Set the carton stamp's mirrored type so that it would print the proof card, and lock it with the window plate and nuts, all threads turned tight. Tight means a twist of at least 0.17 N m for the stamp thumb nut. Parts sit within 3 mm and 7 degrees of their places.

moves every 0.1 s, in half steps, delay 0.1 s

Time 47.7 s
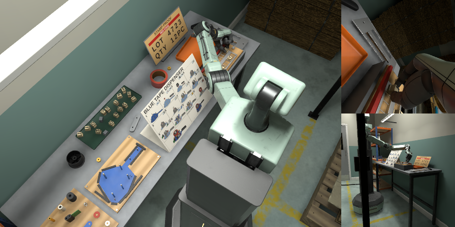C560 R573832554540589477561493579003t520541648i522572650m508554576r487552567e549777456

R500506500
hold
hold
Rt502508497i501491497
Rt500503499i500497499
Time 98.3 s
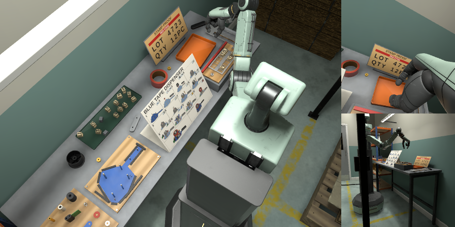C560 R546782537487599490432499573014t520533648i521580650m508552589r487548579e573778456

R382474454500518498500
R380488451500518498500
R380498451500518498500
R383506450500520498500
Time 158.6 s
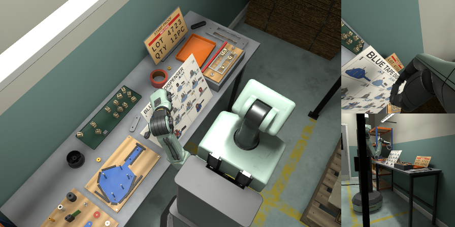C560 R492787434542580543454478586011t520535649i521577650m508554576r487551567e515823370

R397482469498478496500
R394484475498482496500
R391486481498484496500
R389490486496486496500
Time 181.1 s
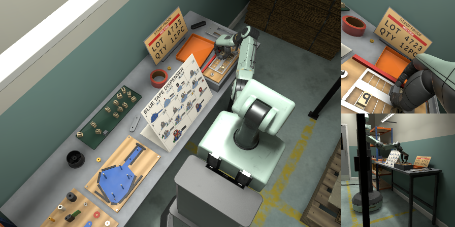C560 R565833542498600501423498564007t520538648i521574650m508554576r487551568e574776443

Rt500508498i502491497r500501500
Rt500503499i501497499
Rt500499500i500501500r500499500
Rr500499500
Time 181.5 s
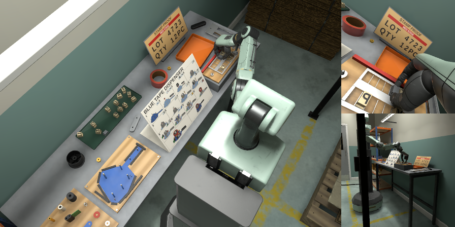C560 R565833542498600501423498564008t520537648i521575650m508554576r487551567e574776443

Rt500499500i499500500
Rt500499500i499501500
Rt500497500i500502500
hold
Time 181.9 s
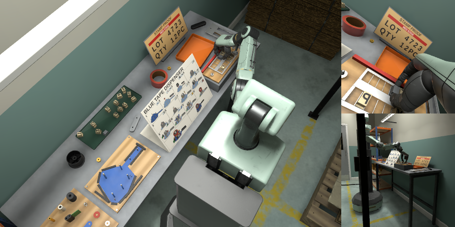C560 R565833542498600501423498564010t520536648i521576650m508554576r487550568e574776443

hold
R500494500t500498500
R500486500
R500478500t500500501i499501500m500500502r500499504
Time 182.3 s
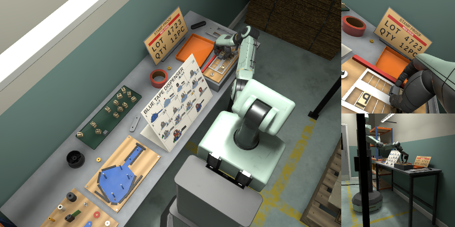C560 R565833542498600501423498564013t520534648i521577650m508554576r487550568e574776443

R500470498t500499501i499502500m500498508r500499506
R500456498m500500507r500499507
R498440500i500501500m500500504r500499507
R496414500500502502500m500498505r500499506
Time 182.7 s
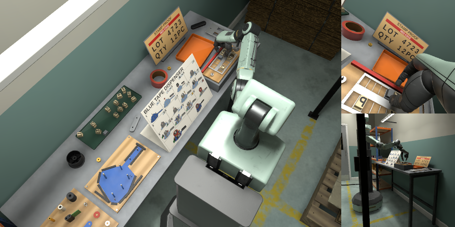C560 R565824542498600501423498564015t519533649i520580650m508553582r487549575e574776443

R494390497m500498505
R489374493500502500500
R483372490498506500500m500501502
R473374485498508502500m500501502
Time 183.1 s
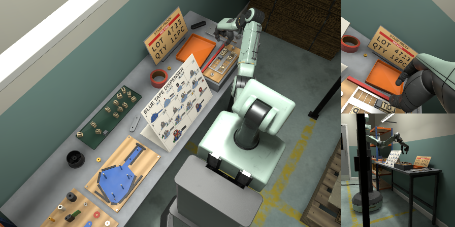C560 R564803541498600502424497565014t519532649i520580650m508551587r487548579e574772444

R462378480498510502500
R445390470498516502500m500501502
R428408460500522502500
R414446453500526502500
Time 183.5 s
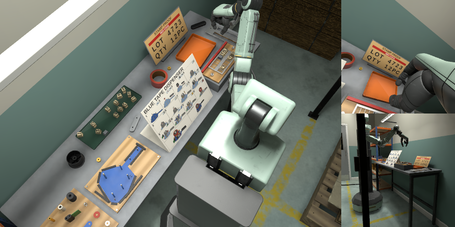C560 R553774536497600502432496573015t519532649i520580650m508552589r487548579e570768447

R407478450498528504500
R401508447498528504500
R397530445500528504500
R394544441500528504500
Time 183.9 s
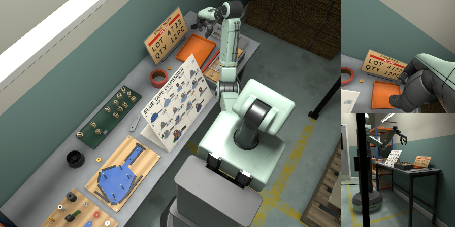C560 R536770526495600503447495584015t519532649i520580650m508552590r487548579e557778444

R392548438498524502500
R394552439498520502500
R396552441498516504500
R398554439498512504500
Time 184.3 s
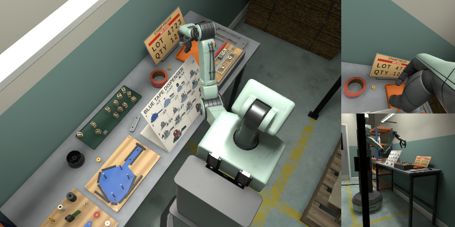C560 R512780512493600505464493593015t519532649i520580650m508552590r487548579e540794432

R400554439498510502500
R400554439498506502500
R400556439498504504500
R402558438496504504500
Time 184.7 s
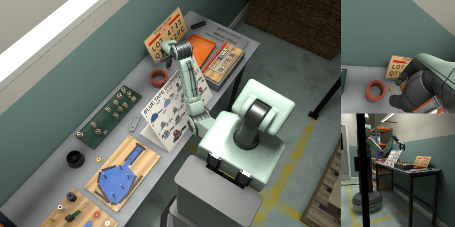C560 R487794497491600504472494596015t519532649i520580650m508552590r487548579e528804419

R402556438498506504500
R404554436498510502500
R405554430498516502500
R405552426500522500500
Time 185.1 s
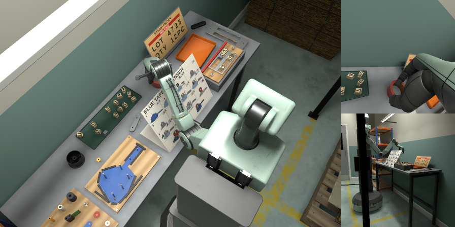C560 R465806482490599502479496598015t519532649i520580650m508552590r487548579e519811405

R405550424500526498500
R410550422498530498500
R410548420498536498500
R412546416498542496500
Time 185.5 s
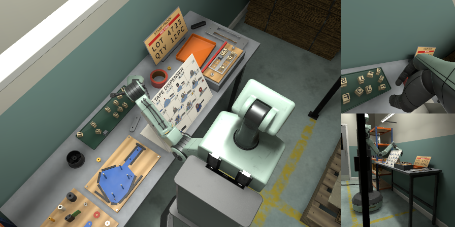C560 R445818465491600504501496600015t519532649i520580650m508552590r487548579e509814391

R413544412499546494500
R420542417497546494500
R429538428496542496500
R438534435496538498500
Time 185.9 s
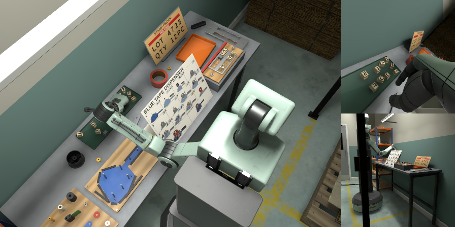C560 R427827447497600505535497594015t519532649i520580650m508552590r487548579e495808382

R447534444496532498500
R455536453496528498500
R456538457496526498500
R466540464496520500500
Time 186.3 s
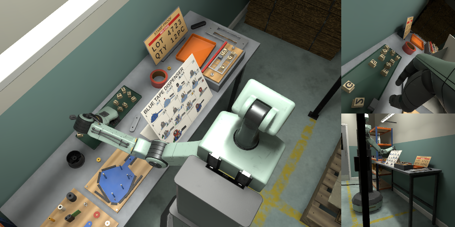C560 R416836434501600503557497582015t519532649i520580650m508552590r487548579e482798378

R480542478498512500500
R491532489498506500500
hold
R500500500500500502500
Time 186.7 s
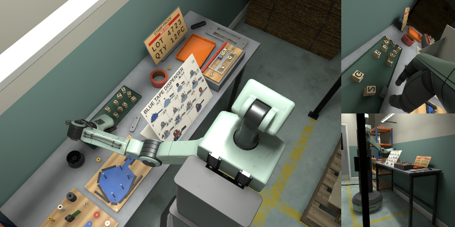C560 R411843430502600502564497577015t519532649i520580650m508552590r487548579e476791377

R500500500
hold
R496502504
R489508511
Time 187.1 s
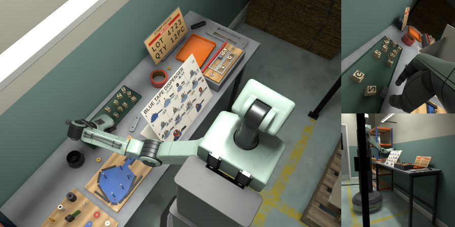C560 R411843430502600502564498577015t519532649i520580650m508552590r487548579e476791377

R485514512
R487520511
R491522507
R496524504t500501500
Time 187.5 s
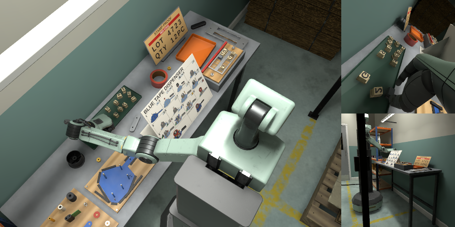C560 R408847432502600502564498577015t519532649i520580650m508552590r487548579e473786379

R498520502t500505500i500496500
R500516500t500506500i500495500
R500510500t500505500i501495500
Rt500501500i500498500
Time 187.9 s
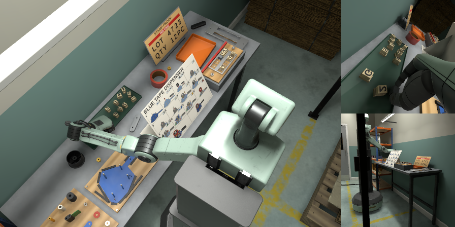C560 R408851433502600502564498577009t519536649i521577650m508552590r487548579e472784379

Rt501506498i501494498m500500498r500500499
Rt501510497i501489497m500499496r500500496
Rt501512496i502488496
R500484500t501512497i502488497m500500496r500500496
R500460500m500500496r500500497
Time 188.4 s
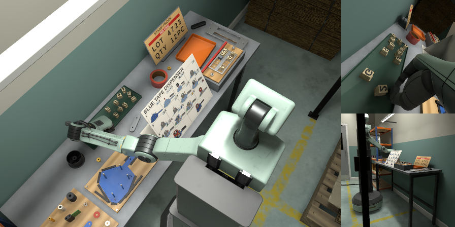C560 R408851433502600502564498577006t520538648i521574650m508552586r487548576e472785379

R509444507500498500500m500500496r500500497
R522442516502494500500m500500496r500501497
R532444523502492500500
R541448530502490500500m500500496r500501497
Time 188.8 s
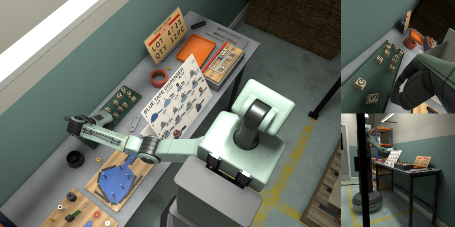C560 R410841434501600502562498578006t520538648i521574650m509552581r487549572e475789379

R552450540502486498500
R560454546502482498500m500501497r500501497
R567454553504480500500
R574454560504478500500
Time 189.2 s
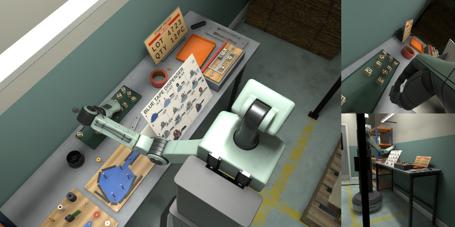C560 R422829444500600504552497585006t520538648i521574650m509553577r487550568e484798382

R584456565504476500500m500501499r500502499
R591456570506474501500
R595454574506472501500
R595454574504472498500
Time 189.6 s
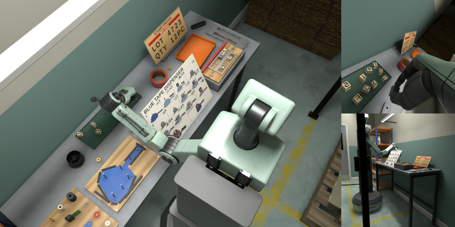C560 R438820457498600507537495593007t520538648i521574650m509554576r487552567e496808386

R595454574502474498500
R595454576502476500500
R593454576502476500500
R593456574500476498500
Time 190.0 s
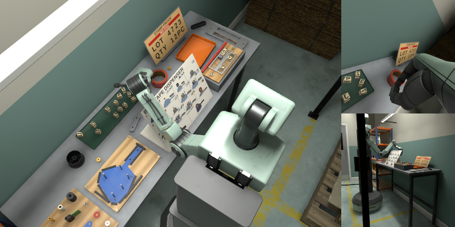C560 R461808476496600508514493599007t520539648i521574650m509554576r487552567e508811395

R593454576500476498500
R593452576500476498500
R593452576498476498500
R593454576498476498500
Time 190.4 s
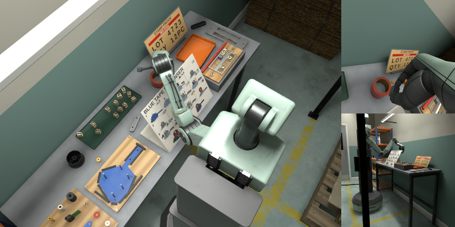C560 R482798493496600506495493600007t520539648i521574650m509554576r487552567e518808409

R595454572498476498500
R597452570498476498500
R598452566498476498500
R602452561498476498500
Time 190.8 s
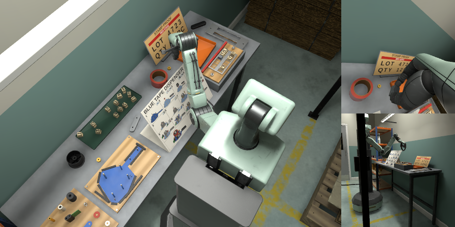C560 R503787509498600504476496597007t520539648i521574650m509554576r487552567e530799425

R605452555500474498500
R607450551500474500500
R608450545500474500500
R612450540500472500500
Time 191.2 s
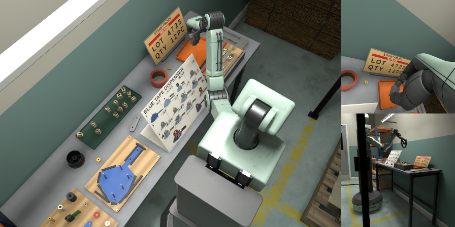C560 R523778521498600502459497591007t520539648i521574650m509554576r487552567e546787438

R615454534500472500500
R616458530502472500500
R612478526502472500500
R606514523500474500500
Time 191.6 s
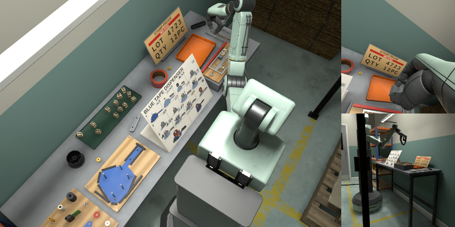C560 R548768529498600502440498580007t520539648i521574650m509554576r487552567e565772446

R590552519500478500500
R571588515502484500500
R551610511502488500500
R535622508500492498500
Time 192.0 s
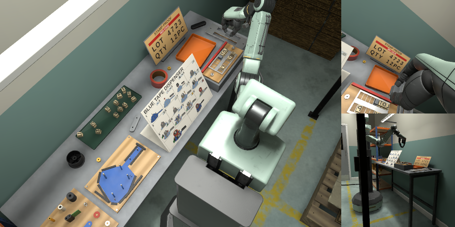C560 R570781534498600501426497567007t520539648i521574650m509554576r487552567e578768446

R523624506500496498500
R516626504502496500500
R510624501
R506618501
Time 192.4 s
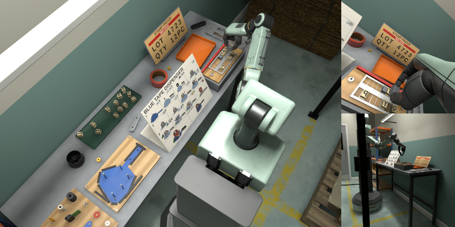C560 R575809535497600501423497564007t520539648i521574650m509554576r487552567e580777441

R502602500500500498500
R500576500
R498546500t502512497
R500520498
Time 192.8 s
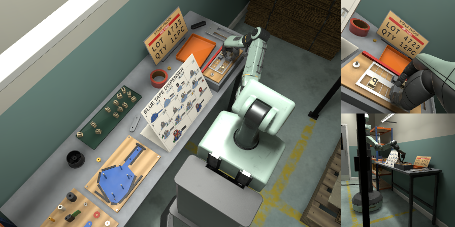C560 R575829535498600501423498564007t520539648i521574650m509554576r487552567e579783437

hold
hold
hold
hold
R498500502
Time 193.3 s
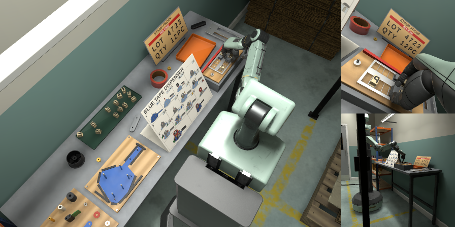C560 R575831535498600501423498564007t520539649i521574650m509554576r487552567e579784437

R498502502
R498504502
R500506500
R500508500
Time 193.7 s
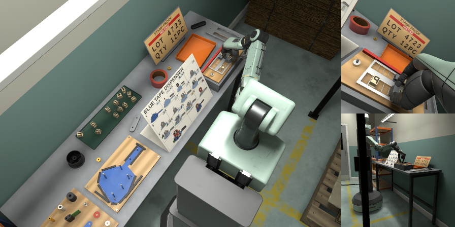C560 R575831535498600501423498564007t520539649i521574650m509554576r487552567e579784437

R500508498
R500508500
R500506500
hold
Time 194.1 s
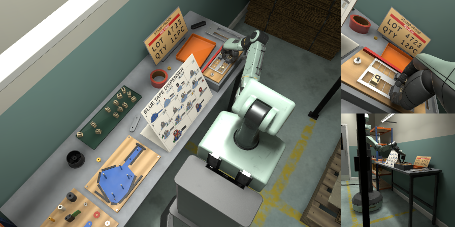C560 R575833535498600501423498564007t520539649i521574650m509554576r487552567e579784437

hold
Rt501506498i501494498
Rt500499500i500499500
Ri500501500
hold
Rt500499500i500501500
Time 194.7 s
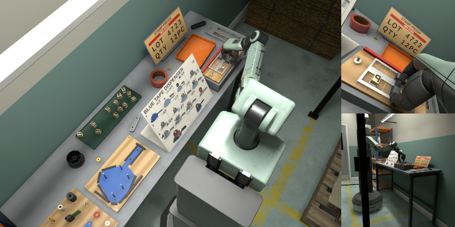C560 R575833535498600501423498564009t520537649i521575650m509554576r487552567e579784437

Ri500501500
Rt500496500i499504500
Rt500497500
hold
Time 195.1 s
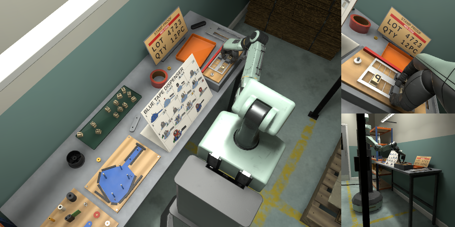C560 R575833535498600501423498564011t520536649i521577650m509554576r487552567e579784437

hold
R500496500
R500490500i500499500
R500482500m500499506r500498505
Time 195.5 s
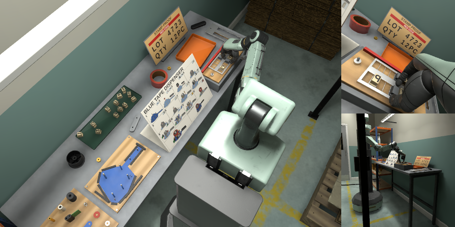C560 R575833535498600501423498564015t520533649i520580650m509554576r487552567e579784437

R500474500m500498509r500498506
R500464500m499500506r500499506
R498450500500498500500m499500503r500499506
R492428497m500500503r500499506
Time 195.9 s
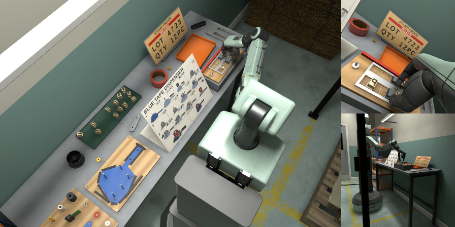C560 R575826535498600501423498564014t520533649i520579650m508553583r487550574e579783437

R484400494m500500503r500499505
R471388491500498500500m500500503
R453384487500494500500m500500503
R434392481500492498500
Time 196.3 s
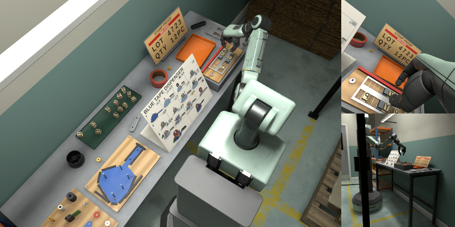C560 R571807534498600502422497563014t520533649i520579650m508552586r487549579e578780440

R418406477502492498500m500500502
R402422474502490498500
R391438469502490498500
R383454466502488498500
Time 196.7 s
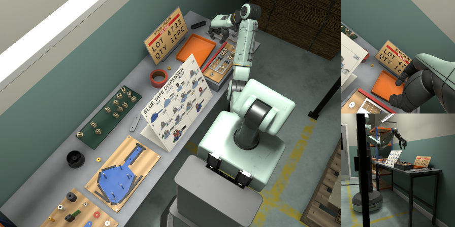C560 R551784528500600505418497557014t520533649i520579650m508552589r487549580e570777443

R379468465502488498500
R377480465502488498500
R375488463502486500500
R375496463502486500500
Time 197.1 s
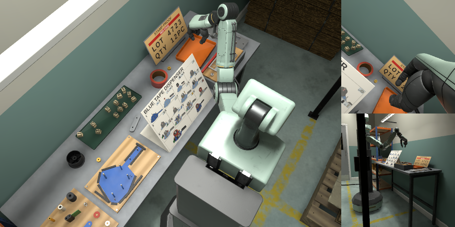C560 R524778520502600508413497549014t520533649i520579650m508552589r487549580e555780443

R375502463504488498500
R375506461504488498500
R378508457504488498500
R380508453504488500500
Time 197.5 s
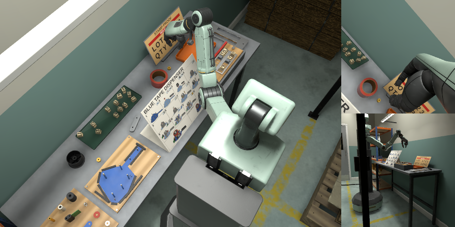C560 R497778512502599511409497540014t520533649i520579650m508552589r487549580e539783440

R383508450504486500500
R385508446504486498500
R383510442506488501500
R386508438506488501500
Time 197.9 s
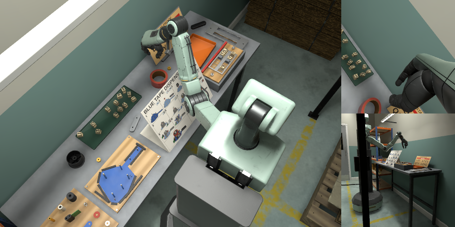C560 R471780500502599515405497531014t520533649i520579650m508552589r487549580e524786434

R388508434504486498500
R390508432504486500500
R393508431506488501500
R395508429506488501500
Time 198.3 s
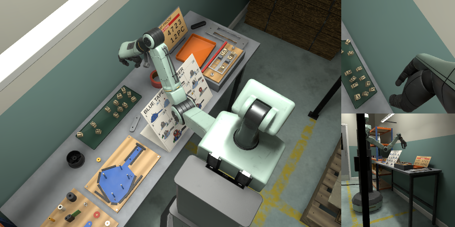C560 R446782485501598519402497522014t520533649i520579650m508552589r487549580e510788425

R393508427506486501500
R395508425504486500500
R397506423504488500500
R400508421506488501500
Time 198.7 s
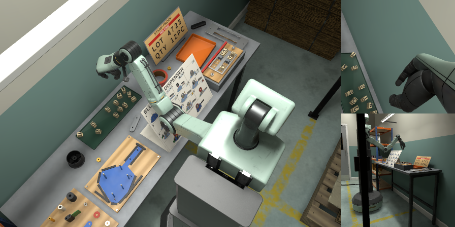C560 R422784469500597522401497512014t520533649i520579650m508552589r487549580e497789415

R400510419506486501500
R402518421506486503500
R403530424506488503500
R409548426504488502500
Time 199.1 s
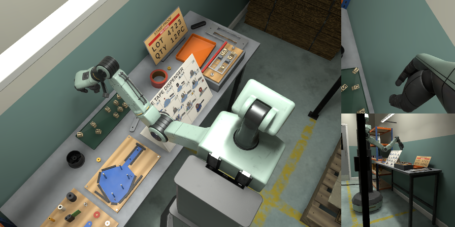C560 R400788451497596527400497502014t520533649i520579650m508552589r487549580e486787404

R417566431504490502500
R428586440504490502500
R441600452504492502500
R454612463504494502500
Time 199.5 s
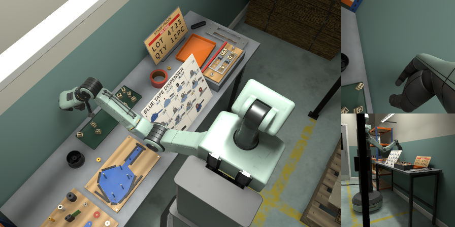C560 R382803437495596529400497494014t520533649i520579650m508552589r487549580e481789393

R467622472502496502500
R478622482502496502500
R487620489
R494602495
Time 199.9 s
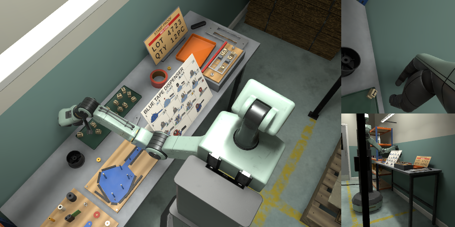C560 R375829431494595530400497491014t520533649i520579650m508552589r487549580e483795387

R500578500
R502546502
R504520502
R502504502500500502500
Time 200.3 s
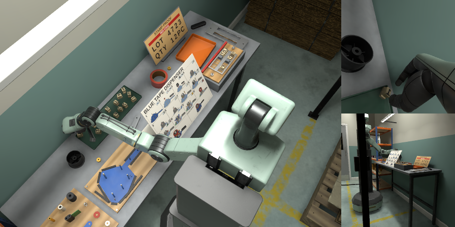C560 R374844430494595530401496490014t520533649i520579650m508552589r487549580e485798385

hold
hold
R502508500
R502516498
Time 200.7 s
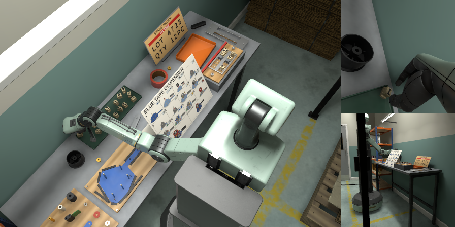C560 R374844430493595530401496490014t520533649i520579650m508552589r487549580e486799385

R502518498
R500518498
R500518498500498500500
R500516500t500502500i501497500
